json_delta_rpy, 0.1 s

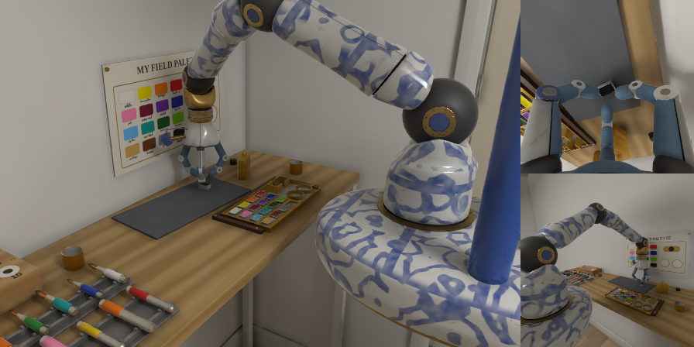R 606 -71 33, -1 0 -100, 57 -82 -1, 26, tips 0 -21 133, 18 10 132, -18 11 133. Base. Camera -77 761 474, 49 -79 -37, -85 -53 1

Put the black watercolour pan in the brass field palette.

{"arm": {"position": {"x": 0.3, "y": 0.1, "z": -6.0}, "grip": 0.19}}
